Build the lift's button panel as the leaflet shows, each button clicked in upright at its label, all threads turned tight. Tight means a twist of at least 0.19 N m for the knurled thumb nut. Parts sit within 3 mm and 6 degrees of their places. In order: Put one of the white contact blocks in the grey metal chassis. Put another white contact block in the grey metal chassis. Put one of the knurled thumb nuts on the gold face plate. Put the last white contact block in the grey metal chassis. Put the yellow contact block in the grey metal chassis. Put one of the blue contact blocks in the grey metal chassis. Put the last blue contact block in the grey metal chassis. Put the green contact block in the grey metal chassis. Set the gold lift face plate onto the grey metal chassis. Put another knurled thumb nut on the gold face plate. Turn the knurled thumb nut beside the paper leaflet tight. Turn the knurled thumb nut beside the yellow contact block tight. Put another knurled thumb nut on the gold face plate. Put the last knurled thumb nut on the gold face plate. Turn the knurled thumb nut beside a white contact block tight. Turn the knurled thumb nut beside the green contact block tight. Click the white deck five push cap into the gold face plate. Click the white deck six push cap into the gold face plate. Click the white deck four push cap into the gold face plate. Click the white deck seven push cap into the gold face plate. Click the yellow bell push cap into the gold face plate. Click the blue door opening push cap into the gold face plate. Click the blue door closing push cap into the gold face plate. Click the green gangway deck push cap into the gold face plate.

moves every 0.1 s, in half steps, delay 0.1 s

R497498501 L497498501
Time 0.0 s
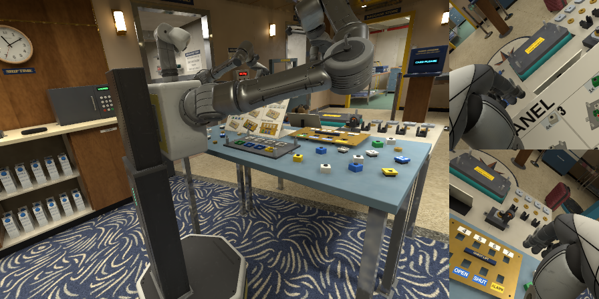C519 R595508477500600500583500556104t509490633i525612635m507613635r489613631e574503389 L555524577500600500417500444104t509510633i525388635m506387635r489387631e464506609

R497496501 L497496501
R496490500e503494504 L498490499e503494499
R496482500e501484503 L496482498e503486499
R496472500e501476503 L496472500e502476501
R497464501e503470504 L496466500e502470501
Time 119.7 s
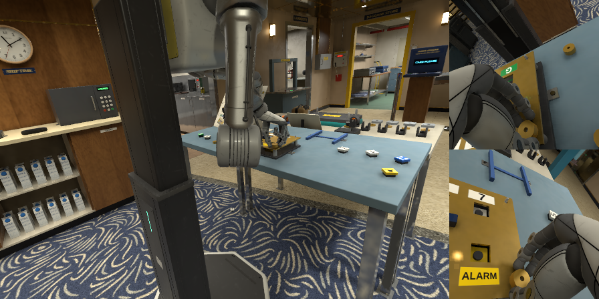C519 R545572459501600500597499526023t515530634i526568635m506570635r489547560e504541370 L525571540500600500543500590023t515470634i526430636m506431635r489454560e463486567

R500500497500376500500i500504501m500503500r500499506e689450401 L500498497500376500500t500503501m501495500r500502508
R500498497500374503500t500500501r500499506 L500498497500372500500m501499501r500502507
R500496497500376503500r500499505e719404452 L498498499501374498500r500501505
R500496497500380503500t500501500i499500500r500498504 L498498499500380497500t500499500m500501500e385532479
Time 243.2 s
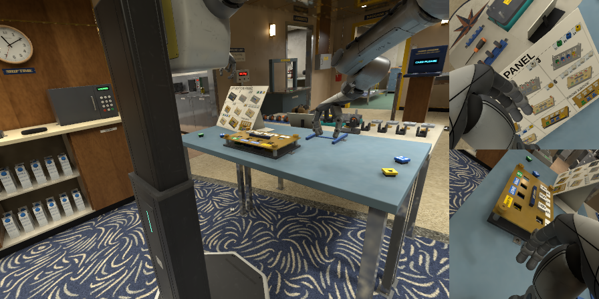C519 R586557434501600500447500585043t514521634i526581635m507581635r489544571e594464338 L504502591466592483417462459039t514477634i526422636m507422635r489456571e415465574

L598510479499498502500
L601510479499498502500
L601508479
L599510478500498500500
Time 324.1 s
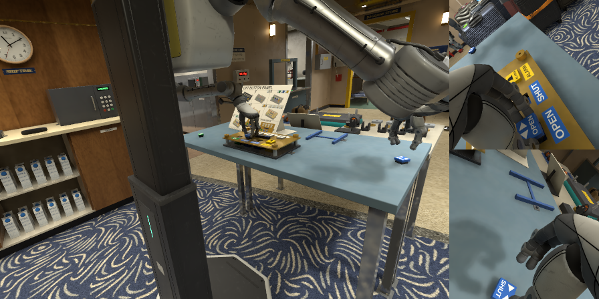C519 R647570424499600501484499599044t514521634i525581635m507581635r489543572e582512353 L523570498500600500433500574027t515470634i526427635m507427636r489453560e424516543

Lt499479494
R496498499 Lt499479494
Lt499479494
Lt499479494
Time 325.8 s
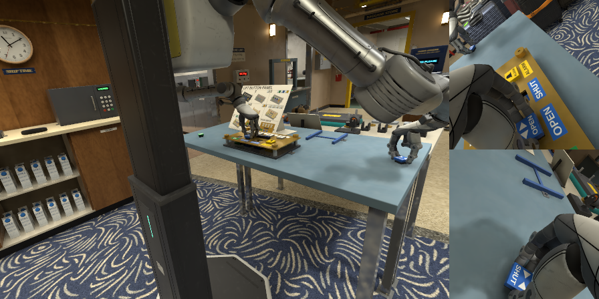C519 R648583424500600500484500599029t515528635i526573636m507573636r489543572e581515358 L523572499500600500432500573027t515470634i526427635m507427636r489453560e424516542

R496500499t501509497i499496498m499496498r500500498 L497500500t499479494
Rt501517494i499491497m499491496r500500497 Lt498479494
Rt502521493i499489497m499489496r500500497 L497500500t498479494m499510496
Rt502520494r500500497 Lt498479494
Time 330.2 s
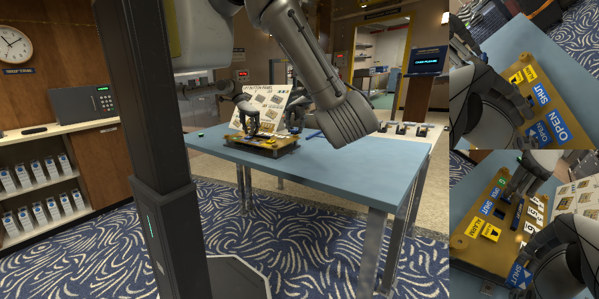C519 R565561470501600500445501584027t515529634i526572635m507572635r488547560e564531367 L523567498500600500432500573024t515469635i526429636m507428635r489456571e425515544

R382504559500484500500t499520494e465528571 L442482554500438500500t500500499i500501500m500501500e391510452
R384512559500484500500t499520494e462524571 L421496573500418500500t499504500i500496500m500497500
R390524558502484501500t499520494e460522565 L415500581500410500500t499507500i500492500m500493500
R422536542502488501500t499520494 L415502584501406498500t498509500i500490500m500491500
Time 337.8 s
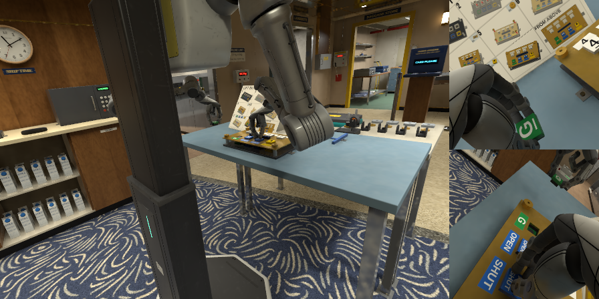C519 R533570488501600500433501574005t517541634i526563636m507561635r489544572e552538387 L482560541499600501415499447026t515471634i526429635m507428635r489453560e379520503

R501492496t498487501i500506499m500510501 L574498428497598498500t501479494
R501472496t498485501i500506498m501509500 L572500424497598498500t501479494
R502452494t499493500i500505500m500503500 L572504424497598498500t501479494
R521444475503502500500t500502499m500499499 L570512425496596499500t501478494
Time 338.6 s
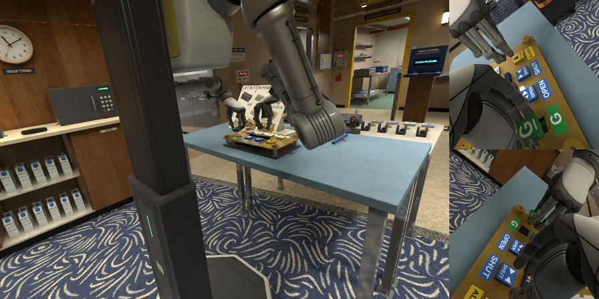C519 R541558480501600500434500575025t515530634i526571635m507571636r489544572e557536381 L510566513499600501427499568026t515471634i526429635m507428635r489453560e408507546

R583496412499508502500t498490500i500510500m500510500e524470411 Lt501478493
R584498413499508502500t498489500i500510500m500510500e525464412 Lt501479493
R586500414498508499500t498489500i500510500m500510500e521460414 L500500500t501479493
R586500414498508499500t498489500i500511500m500511500e519458417 Lt501479494
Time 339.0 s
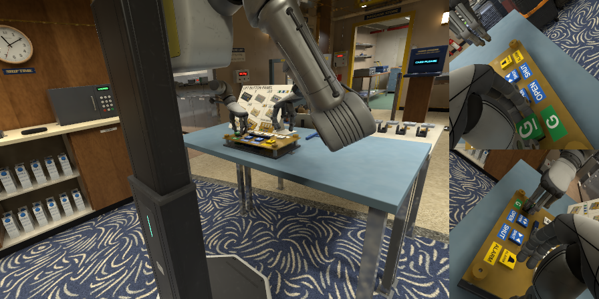C519 R558557462500600501439499579050t513518634i526584635m507584636r489544572e561530362 L512570510500600500433500574026t515471634i526429635m507428635r489453560e412508546

R586500414498508499500t498490499i500511500m500511500e514456421 Lt501479494
R583502415500506500500t498490499i500511500m500511500e511456428 Lt501479494
R578500418500506500500t498489500i500510500m500511500e509458437 Lt501479494
R562500434498506499500t498489500i500509500m500510500 Lt501478494
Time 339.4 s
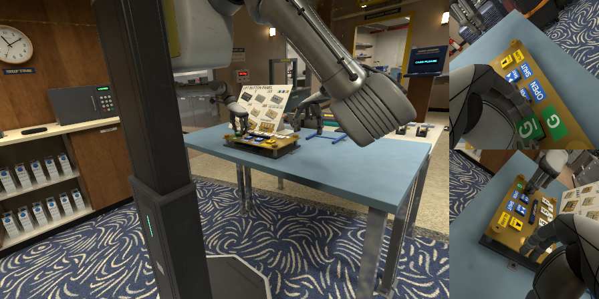C519 R576557445500600501443499582078t511504634i526598636m507598636r489544572e564521345 L512570511500600500433500574026t515471634i526429635m507428635r489453560e412508546

R544498453498506499500t498490499i500510499m500510499 Lt501478494
R526498475m500507500 Lt501478494
Lt501478493
Lt500478493
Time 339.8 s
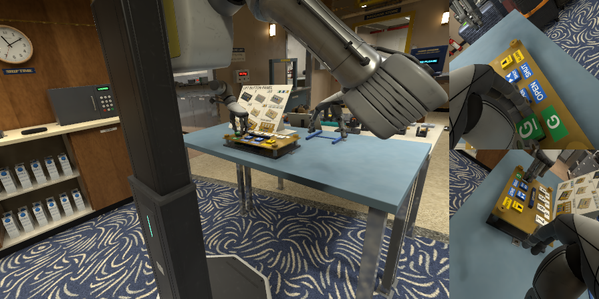C519 R586557434500600501446500584103t509491633i526611635m507611635r489544572e565515337 L512570510500600500433500574026t515471634i526429635m507428635r489453560e412508546

Rt500499500 Lt500478493
Lt500479493
Lt500479493
R497500498 Lt500479494
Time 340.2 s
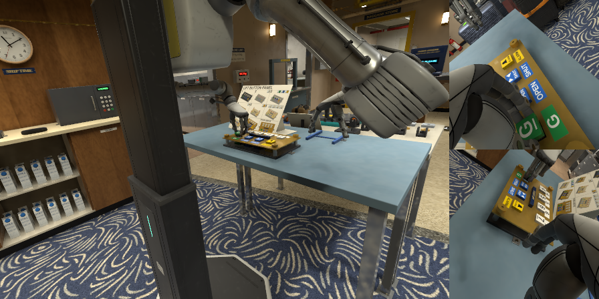C519 R586557434500600500446500584104t509490633i526612635m507612636r489544572e565515337 L512570511500600500433500574026t515471634i526429635m507428635r489453560e412508546

R496500499 L497500500t500479494
Lt500479494
Lt500478494
Lt500478494
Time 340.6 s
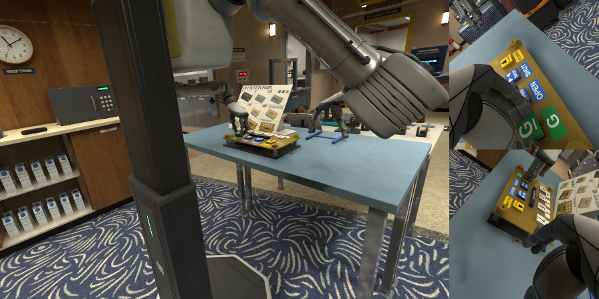C519 R586557434500600500446500584104t509490633i526612635m507612636r489544572e565515337 L512570511500600500433500574026t515471634i526429635m507428635r489453560e412508546

Lt500478494
Lt500478493
L500498497500498500500t500478493
L500500497t500478493
L500504497t500479493
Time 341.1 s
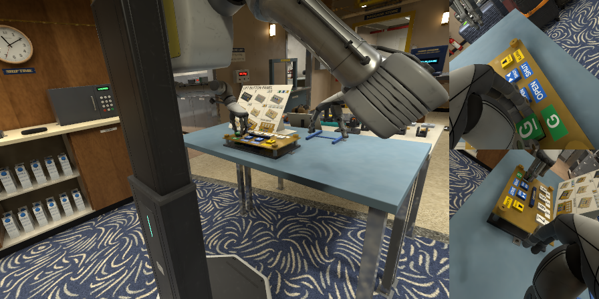C519 R586557434500600500446500584104t509490633i526612635m507612636r489544572e565515337 L512570510499600500432500573026t515471634i526429635m507428635r489453560e412508546

L498508499t500479494
L498506499t500479494
L498504499t500478494
L498502499t500478494
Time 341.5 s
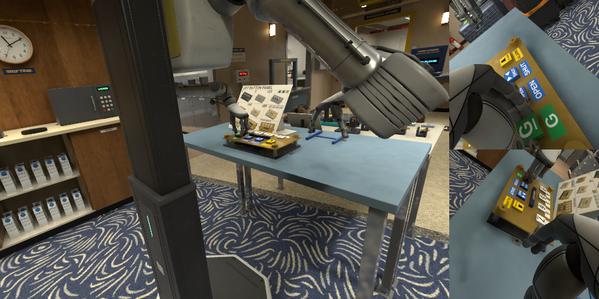C519 R586557434500600500446500584104t509490633i526612635m507612636r489544572e565515337 L512572510499600500432500573026t515471634i526429635m507428635r489453560e412509546

Lt500478494
Lt500478493
Lt500478493
Lt500487497i499506499m500506498
L498498499t500498500i500501500m500501500
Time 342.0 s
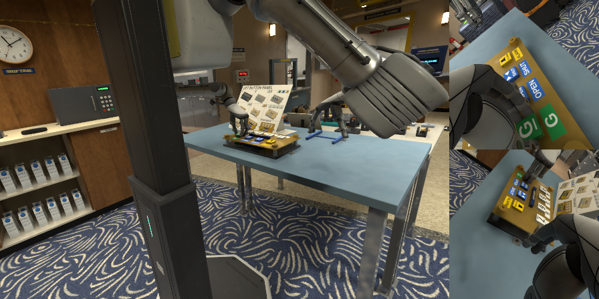C519 R586557434500600500446500584104t509490633i526612635m507612636r489544572e565515337 L512572510499600500432500573027t515471634i526428635m507428635r489453560e412509546

L498496499t500501500i500500499m500499500
Li500499500
Lt500500499i500499500m500499500
Lt500501500i500499500m500499500
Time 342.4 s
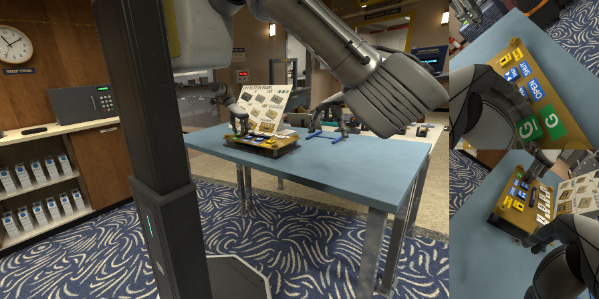C519 R586557434500600500446500584104t509490633i526612635m507612636r489544572e565515337 L512572510499600500432500573030t515474634i526427635m507427635r489453560e412509546

L498492499t499504500i500496500m500496500
L501476496
L502468494t500497500i500504500m499504500r500503511
L501474496498500499500t501492500i500509500m499510500
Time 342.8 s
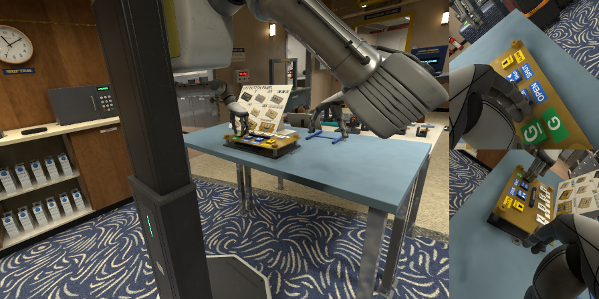C519 R586557434500600500446500584104t509490633i526612635m507612636r489544572e565515337 L512569510500600500432500573037t514477634i526423636m507423636r489454560e412509546

L498484499t502489500i500512500m500512500r500502509
Lt502489501i500506500m500506500
L498496499t501492501i500505500m500505500
Lt500497500i500504500
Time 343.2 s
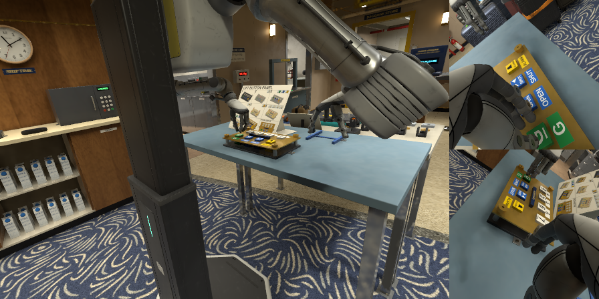C519 R586557434500600500446500584104t509490633i526612635m507612636r489544572e565515337 L513566510500600499432500573013t516464635i526435636m507435636r489457571e413507547

L498500499t500497499i500502499m500502499
Li500501500m500501500
L498504499t500499500m500501500
L498508499
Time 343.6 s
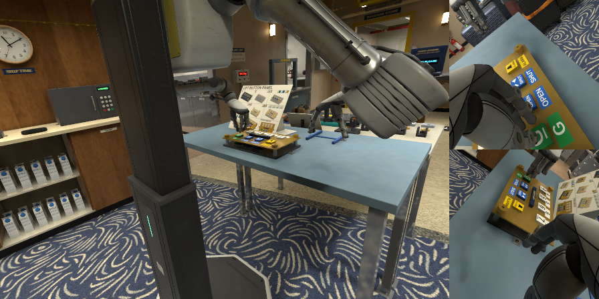C519 R586557434500600500446500584104t509490633i526612635m507612636r489544572e565515337 L513566510500600499432500573007t517461634i526438636m507438635r489457572e413507547

L498512499
L497516498
L497518498
L498520499
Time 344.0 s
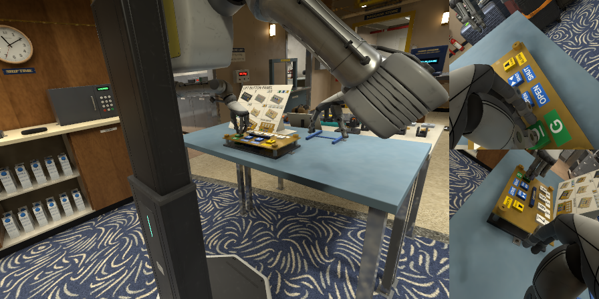C519 R586557434500600500446500584104t509490633i526612635m507612636r489544572e565515337 L513569509500600499432500573006t517461634i526438636m507438635r489457572e413508547

L497520500
L497526500
L497530500m500499500
L497532500500500500500
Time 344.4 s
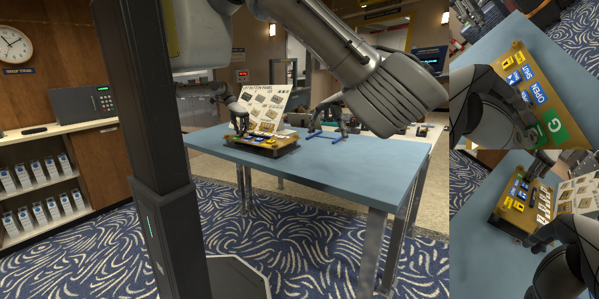C519 R586557434500600500446500584104t509490633i526612635m507612636r489544572e565515337 L513570509500600500432500573006t517461634i526438636m507439635r489457572e413509546

hold
Li499500500
L497528500
L496520502t500499500
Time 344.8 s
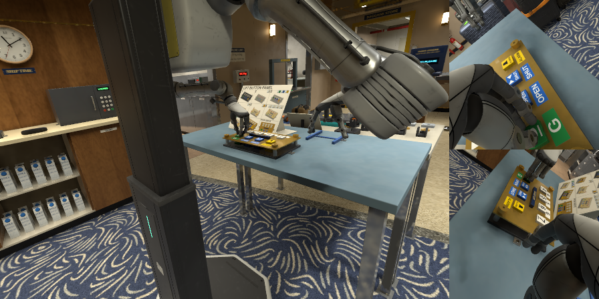C519 R586557434500600500446500584104t509490633i526612635m507612636r489544572e565516337 L513570509500600500432500573007t517461634i526439635m507438635r489457572e413509546

L496510502t500502500i500496500m500497500
L497496500t499507500i500491499m500493500
L497478500t499509500i500491499
L498452499i500495500
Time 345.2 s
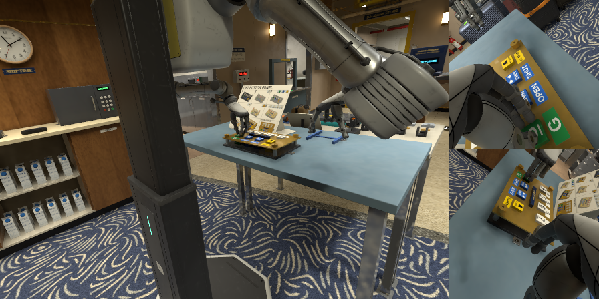C519 R586557434500600500446500584104t509490633i526612635m507612636r489544572e565516337 L513570510499600500432500573015t516465634i525433635m507433635r489457572e413509546

L486440512t500502500i500500501
L458444543500496500500t500499500
L434460576500492500500t500503500i500497500m500496500
L417476595500490500500t499507500i500493500m500492500
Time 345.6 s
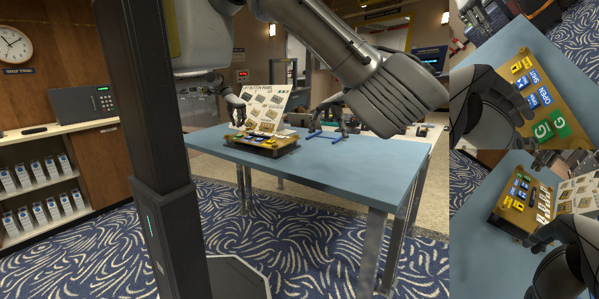C519 R586557434500600500446500584104t509490633i526612635m507612636r489544572e565515337 L508559515500600500431500572021t515468634i525431635m507431635r489457572e409502550

L409490602500488500500t498510500i500490500m500490500
L408498604500488500500t498510500i500489500m500489500e423412500
L411500603500488500500t498510500i500489500m500489500
L415500599500490500500t498511500i500489500m500489500
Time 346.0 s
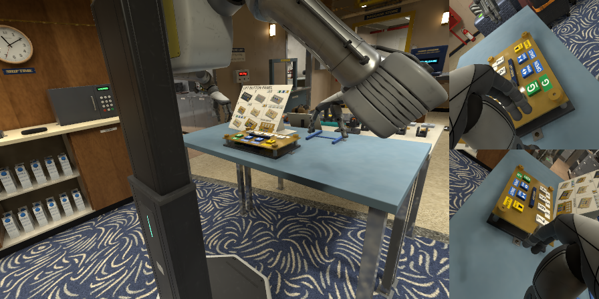C519 R586557434500600500446500584104t509490633i526612635m507612636r489544572e564515337 L488557539501600499424501565049t513481634i525416635m507416635r489457572e388478553

L421498591500490503500t498511500i500490500m500490500
L438500571500492503500t498511500i500490500m500490500
L458500546t498510500i500490500m500490500
L480500520500498500500t498510500i500489500m500489500
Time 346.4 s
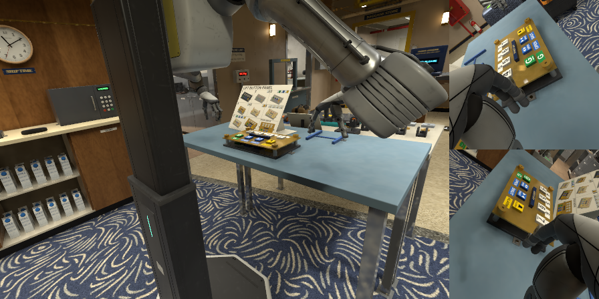C519 R586557434500600500446500584104t509490633i526612635m507612636r489544572e565515337 L475557555500600499421501561076t511495634i525403635m507403635r489457572e382467552

L494498505t498511499i500489500m500489500
Lt498510499i500491500m500489500
Lt499508499i500497500m500492500
Li500496499
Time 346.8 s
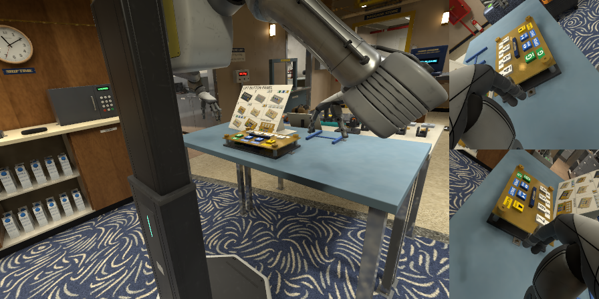C519 R586557434500600500446500584104t509490633i526612635m507612636r489544572e565515337 L474557556500600499421501561103t509509633i525391636m507389635r489457572e382467552

hold
hold
L501500496
hold
